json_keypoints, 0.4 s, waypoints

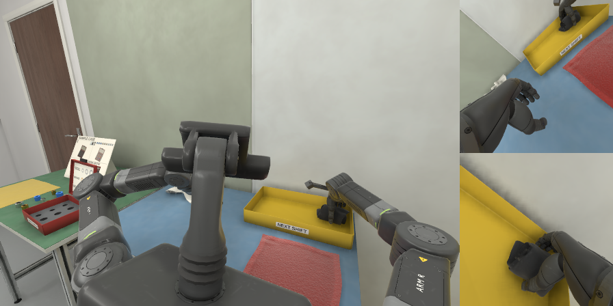R 788 -153 29, 12 0 -99, 99 0 12, 84, tips 15 -3 125, 21 96 125, 4 96 125, -12 97 122, -28 97 106. L 420 202 131, 0 0 -100, -100 9 0, 44, tips 15 -17 124, 21 -76 125, 4 -77 125, -13 -77 122, -27 -79 110. Base. Camera -96 -151 523, 85 45 -27, 46 -89 -3
{"right": {"points": [773.3, -153.2, 147.9, 736.0, -153.2, 22.6, 839.2, -152.8, 35.0], "thumb": [15.3, -2.9, 124.5], "index": [21.2, 96.1, 125.2], "middle": [3.8, 96.0, 125.5], "ring": [-12.4, 96.8, 121.6], "little": [-28.3, 97.4, 106.0]}, "left": {"points": [420.0, 201.9, 250.6, 387.8, 205.3, 130.7, 451.8, 199.5, 130.6], "thumb": [14.9, -17.0, 124.5], "index": [20.5, -76.0, 125.1], "middle": [3.9, -76.7, 125.2], "ring": [-12.6, -76.7, 121.8], "little": [-27.4, -79.0, 109.6]}, "base": [0.0, 0.0, 0.000]}

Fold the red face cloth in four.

{"right": {"points": [763.3, -152.8, 206.5, 728.7, -152.9, 80.3, 832.0, -152.5, 95.1], "thumb": [15.0, -3.7, 124.0], "index": [21.2, 95.8, 125.3], "middle": [3.8, 96.3, 125.1], "ring": [-12.4, 96.9, 121.6], "little": [-28.2, 97.6, 106.1]}, "left": {"points": [420.2, 197.0, 250.3, 388.3, 200.4, 130.3, 451.7, 194.7, 130.2], "thumb": [15.2, -17.2, 123.8], "middle": [3.9, -76.3, 125.2], "ring": [-12.6, -76.9, 121.8], "little": [-27.4, -79.2, 109.6]}, "base": [-0.1, 0.1, 0.000]}
